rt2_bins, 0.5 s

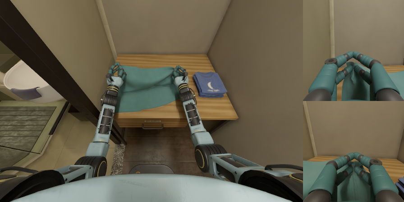R 703 -169 310, 99 14 10, 14 -99 0, 0, tips 19 -3 130, 19 6 132, -19 9 128, -19 -8 128. L 659 194 369, 96 -12 27, -12 -99 0, 0, tips 19 3 131, 19 -6 132, -19 -8 128, -19 8 128. Base. Head 0 55. Camera 126 0 779, 57 0 -82, 0 -100 0

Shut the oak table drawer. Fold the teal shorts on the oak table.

0 144 128 142 130 117 127 255 128 128 128 128 128 128 128 128 128 128 128 128 161 128 157 127 114 130 254 128 128 128 128 128 128 128 128 128 128 128 128 128 128 128 128 128
